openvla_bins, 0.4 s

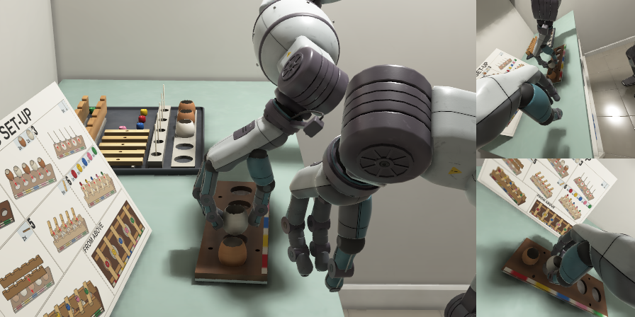R -5 92 1076, -1 92 38, -100 -3 5, 37, tips 21 28 153, 34 86 155, 9 86 154. L 104 129 787, -1 92 39, 41 36 -84, 20, tips 21 -38 153, 30 -78 155, 6 -78 154. Base. Camera 559, 2 -92 -38

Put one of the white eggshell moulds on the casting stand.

128 129 128 128 128 128 49 128 128 128 128 128 128 128 128 128 128 128 128 128 128 128 43 128 128 128 128 128 128 128 128 128 128 128 128
